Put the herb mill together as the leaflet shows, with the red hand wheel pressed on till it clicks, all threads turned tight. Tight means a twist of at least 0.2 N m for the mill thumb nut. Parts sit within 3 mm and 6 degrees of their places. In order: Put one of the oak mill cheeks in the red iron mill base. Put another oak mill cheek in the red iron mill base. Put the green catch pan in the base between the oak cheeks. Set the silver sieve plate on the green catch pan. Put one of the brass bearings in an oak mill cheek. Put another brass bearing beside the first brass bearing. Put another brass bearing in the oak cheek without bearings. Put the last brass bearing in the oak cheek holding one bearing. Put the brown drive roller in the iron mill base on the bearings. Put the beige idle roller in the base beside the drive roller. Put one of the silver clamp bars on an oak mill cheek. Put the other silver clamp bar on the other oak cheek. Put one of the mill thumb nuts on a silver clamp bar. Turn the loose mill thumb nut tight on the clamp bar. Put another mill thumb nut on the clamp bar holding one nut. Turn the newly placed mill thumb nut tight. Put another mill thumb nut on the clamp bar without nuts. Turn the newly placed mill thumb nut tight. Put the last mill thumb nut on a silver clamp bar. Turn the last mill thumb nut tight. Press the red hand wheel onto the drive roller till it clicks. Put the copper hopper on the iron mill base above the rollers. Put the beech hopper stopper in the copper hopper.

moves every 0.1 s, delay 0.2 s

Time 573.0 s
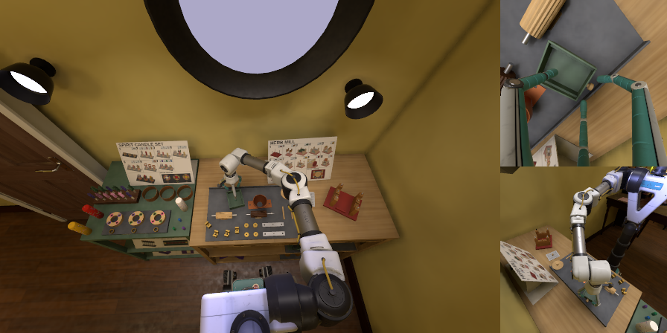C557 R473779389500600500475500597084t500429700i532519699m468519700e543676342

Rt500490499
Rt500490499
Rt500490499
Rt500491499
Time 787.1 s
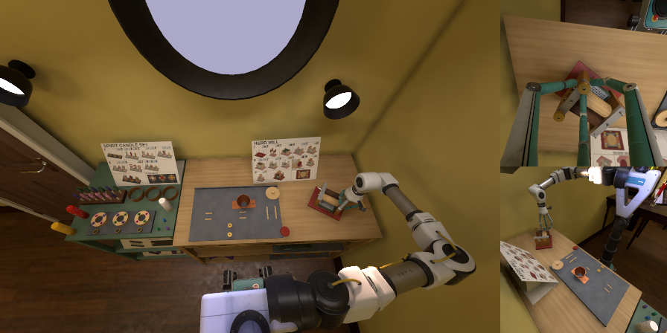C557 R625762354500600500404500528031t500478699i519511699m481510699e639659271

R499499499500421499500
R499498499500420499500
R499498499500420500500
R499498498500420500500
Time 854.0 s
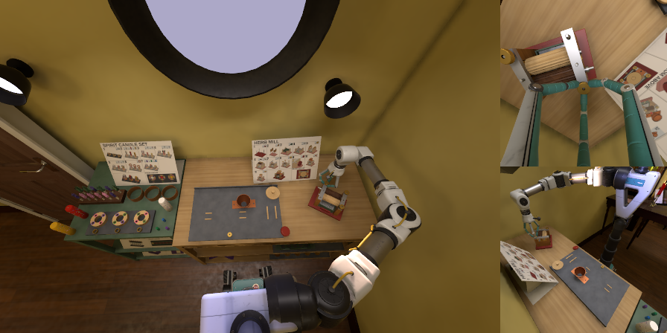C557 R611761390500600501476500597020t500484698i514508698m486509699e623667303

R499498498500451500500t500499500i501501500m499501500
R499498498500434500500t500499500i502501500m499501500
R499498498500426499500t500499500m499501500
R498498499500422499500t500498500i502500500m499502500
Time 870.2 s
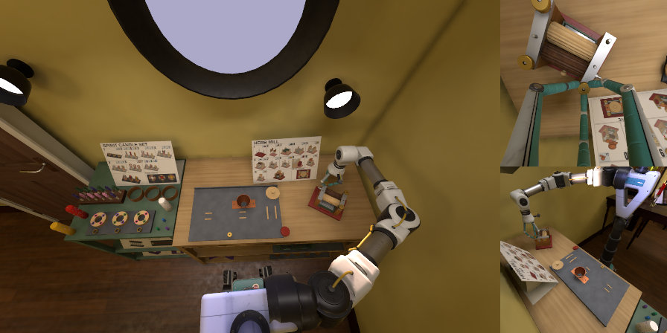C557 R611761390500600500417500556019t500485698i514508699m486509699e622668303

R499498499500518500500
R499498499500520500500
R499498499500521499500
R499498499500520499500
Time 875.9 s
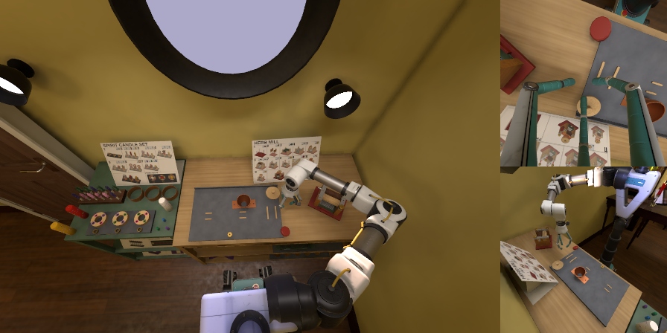C557 R545764360500600500401500515040t500474699i523513700m477513699e616672311

R423513462500468500500
R422512463500468500500
R422512462500468500500
R423513463500469500500e439517529
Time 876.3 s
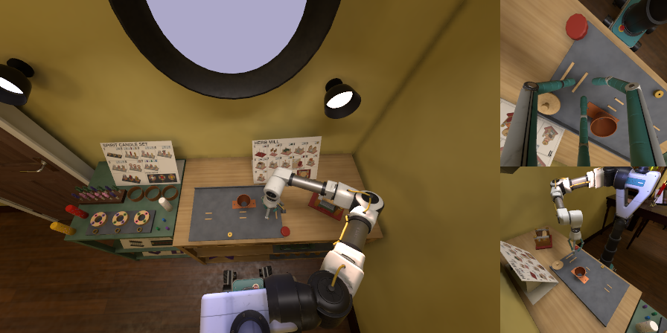C557 R522768349501600500402501481040t500474699i523513700m477513699e604677321

R424512463500469501500e436515526
R427512465500471500500
R431511467500473501500
R438510470500477500500
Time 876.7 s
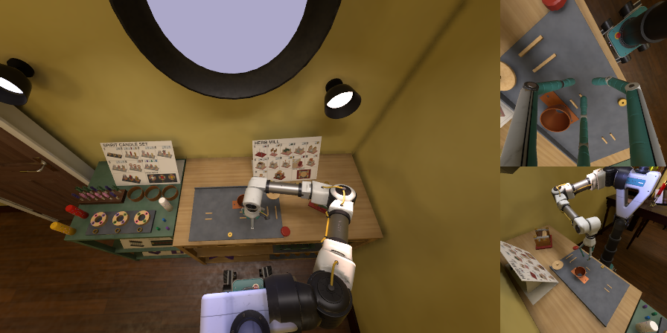C557 R499773338501600500414501450040t500474699i523513700m477513699e585683331

R445509473500482501500
R455510478500488500500
R465513482500493500500
R477516488
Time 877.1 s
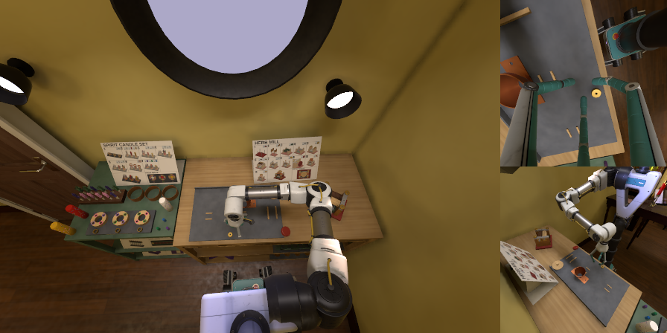C557 R480776329501600500430500429040t500474699i523513700m477513699e566688336

R487516492
R494513496
hold
hold
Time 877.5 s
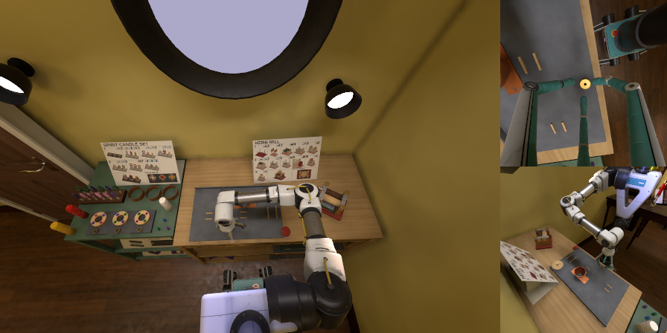C557 R471780325501600500434500425040t500474699i523513700m477513699e557692336

hold
hold
hold
hold
hold
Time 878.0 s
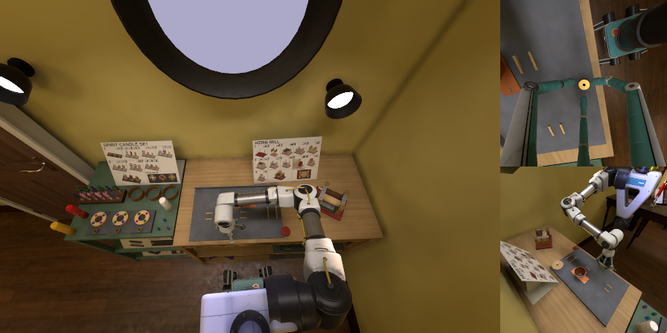C557 R471783324501600500434500425040t500474699i523513700m477513699e556693336

R499500500
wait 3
R499505498
R499511497500499501500
R499514496
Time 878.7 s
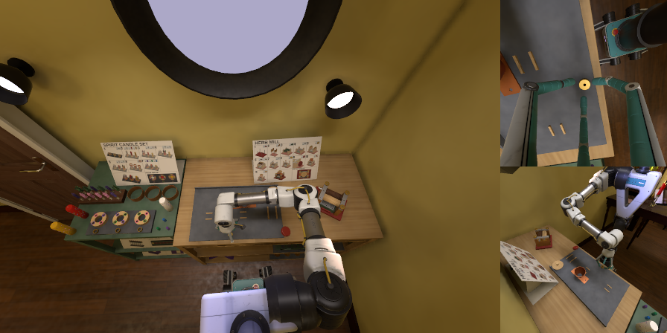C557 R471783324500600500434500425040t500474699i523513700m477513699e556693336

R499514497
hold
hold
R499501499
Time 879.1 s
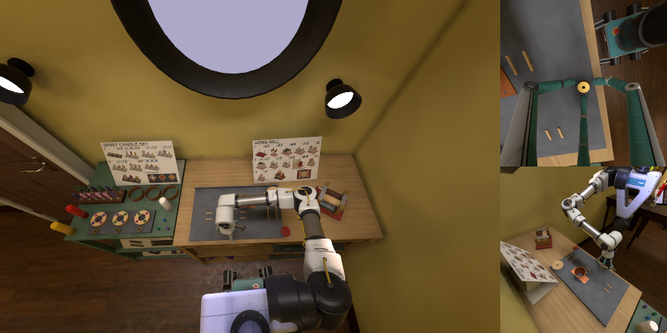C557 R470786324500600500435500424040t500474699i523513700m477513699e557695335

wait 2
Rt500505500i495498500m504497500
hold
Rt500505500i495497500
Rt500505500i496497500m504498500
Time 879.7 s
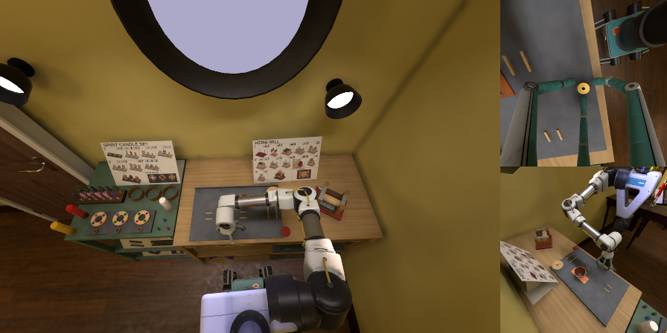C557 R470788324500600500435500424038t500474699i522513700m478513699e557696335

Rt500505500i496497500m504498500
Rt500505500i496497500m504498500
Rt500499500i499500500m504498500
Rt500504499i495497498m505497499
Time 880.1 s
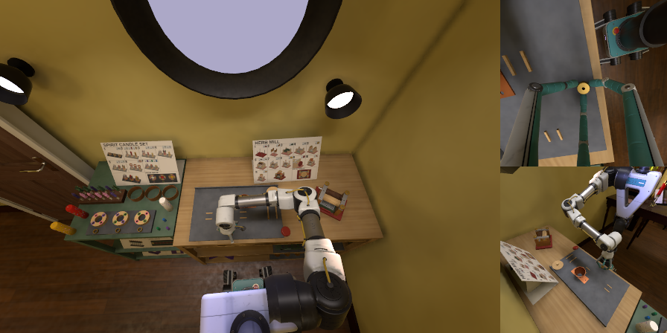C557 R470788324500600500435500424026t500481699i517509700m483510699e557696335

Rt500512496i485491494m514492495
Rt500516495i480488492m518490493
Rt500515495
Rm517490492
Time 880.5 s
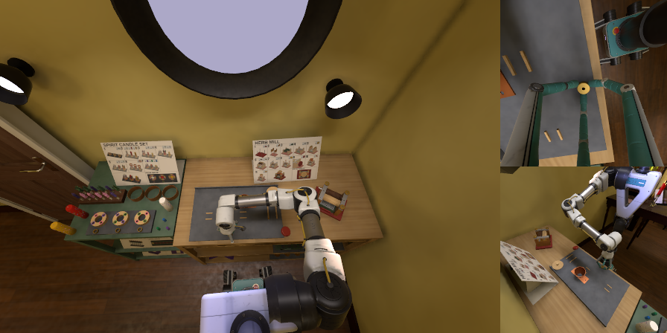C557 R470788324500600500435500424021t500483699i515509699m485509700e557695335

Ri482489493
hold
hold
R500491499
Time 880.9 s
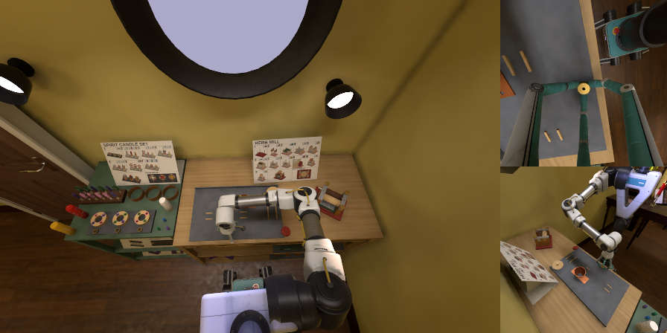C557 R470788324500600500435500424021t500483699i515509699m486509699e557696335

R502481500500499499500
R510472503500495500500e513480507
R522468507500489500500
R536472512500479500500
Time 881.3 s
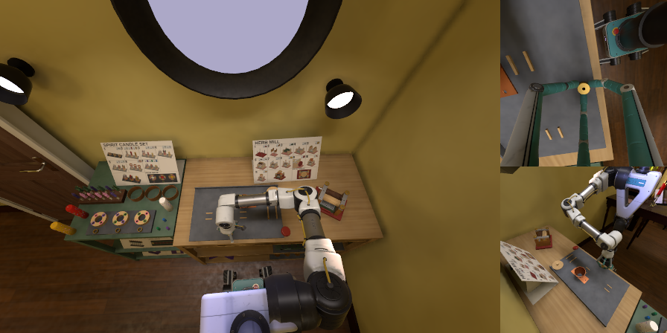C557 R471785324500600500435500424021t500483699i515509699m486509699e557695335

R547478515500469499500
R552483517500462499500
R552486517500458499500
R550487517500457500500t500515495i480488492m518489493
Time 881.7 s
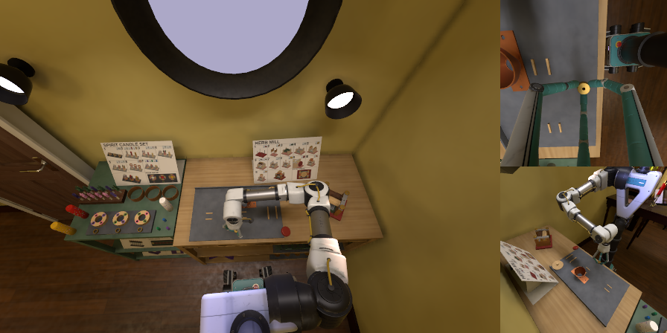C557 R482777327500600500454500411021t500483699i515509699m486509699e566687337

R550488516500456500500t500517494i478486490m520487491
R550488516500456500500t500519493i475485489m523486490e548473487
R550488516500456499500t500520493i474484488m524485489e548473485
R550488517500456499500t500519493e546473483
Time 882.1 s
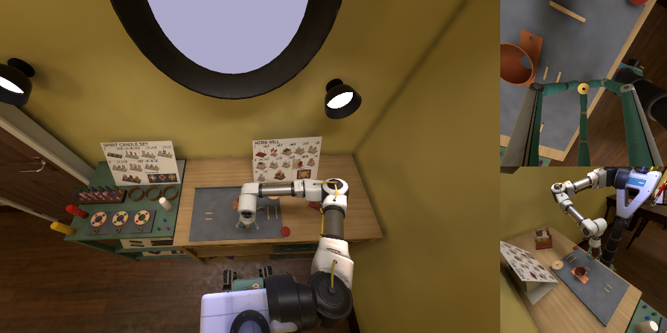C557 R497774333499600500498500400020t500484699i514509699m486508699e581679335

R550488517500456499500e545475480
R550488516500455499500e544475478
R550488517500455500500
R550488516500455500500
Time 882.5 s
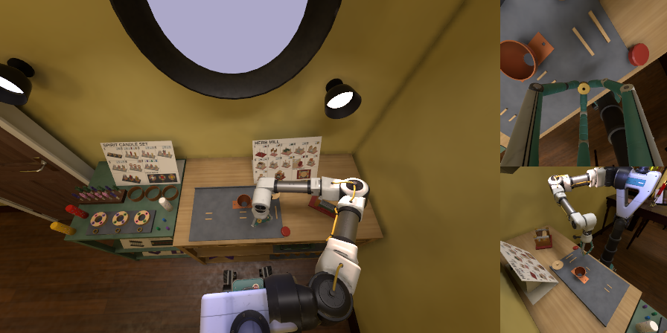C557 R511771338500600500538500407020t500484698i514509699m486508699e595670330

R549488517500456500500
R550488516501456499500
R550488517501456499500
R550488517501456499500
